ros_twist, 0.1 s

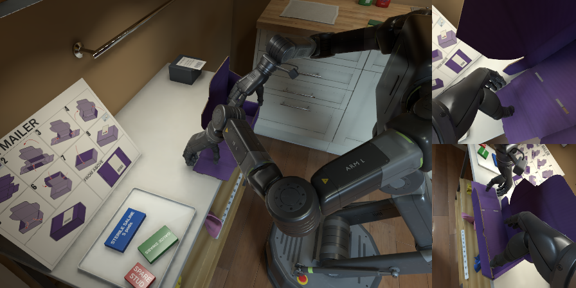R 456 -36 917, 5 -4 -100, 65 76 0, 96, tips 15 -9 124, 21 103 125, 4 103 125, -13 103 122, -28 101 104. L 530 185 842, -14 0 -99, -99 0 14, 56, tips 15 -11 124, 21 -82 125, 4 -82 125, -13 -82 122, -28 -85 109. Base. Camera 290 770 1539, 23 -67 -70, -94 -35 2

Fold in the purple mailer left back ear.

right_twist: {linear: {x: 0.023, y: 0.001, z: -0.087}, angular: {x: -0.02, y: -0.01, z: 0.11}}
right_gripper: {position: 0.096}
right_thumb: {thumb_x: 0.000, thumb_y: 0.000, thumb_z: 0.000}
right_index: {index_x: 0.000, index_y: 0.000, index_z: 0.000}
right_middle: {middle_x: 0.000, middle_y: 0.000, middle_z: 0.000}
right_ring: {ring_x: 0.000, ring_y: 0.000, ring_z: 0.000}
right_little: {little_x: 0.000, little_y: 0.000, little_z: 0.000}
left_twist: {linear: {x: 0.079, y: 0.026, z: 0.041}, angular: {x: -0.52, y: -0.21, z: 0.04}}
left_gripper: {position: 0.056}
left_thumb: {thumb_x: 0.000, thumb_y: 0.000, thumb_z: 0.000}
left_index: {index_x: 0.000, index_y: 0.000, index_z: 0.000}
left_middle: {middle_x: 0.000, middle_y: 0.000, middle_z: 0.000}
left_ring: {ring_x: 0.000, ring_y: 0.000, ring_z: 0.000}
left_little: {little_x: 0.000, little_y: 0.000, little_z: 0.000}
cmd_vel: {linear: {x: 0.000, y: 0.000}, angular: {z: 0.00}}
